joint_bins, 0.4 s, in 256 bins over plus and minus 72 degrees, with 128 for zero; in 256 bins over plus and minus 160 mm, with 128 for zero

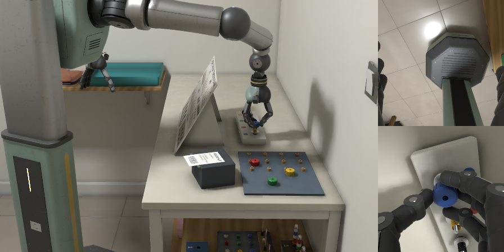R joints 61 80 -81 85 -71 -3 -11, 419 -577 76, 0 0 -100, -27 96 0, 23, tips 0 -16 144, 23 8 143, 0 24 147, -23 8 143. L joints 95 36 -116 113 -67 -5 -105, 454 170 112, 0 0 -100, 0 -100 0, 126, tips 0 76 145, 23 -74 147, 0 -74 147, -23 -74 147. Torso joints 807. Base. Camera -1171 -1075 721, 83 41 -37, 44 -90 -1

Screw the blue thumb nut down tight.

122 129 135 129 128 127 206 17 128 128 128 128 128 128 128 128 128 128 128 128 128 128 128 128 128 128 128 255 128 128 128 128 128 128 128 128 128 128 128 128 128 128 128 128
